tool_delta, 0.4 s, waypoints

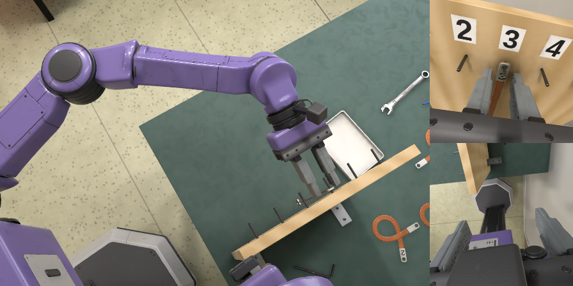R 59 544 -58, 0 100 0, 58 0 -82, 94. L 183 753 125, 47 35 -81, -86 0 -51, 28. Camera 1094, -1 97 26, 100 1 0

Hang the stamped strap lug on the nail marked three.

R500500500 L494501455
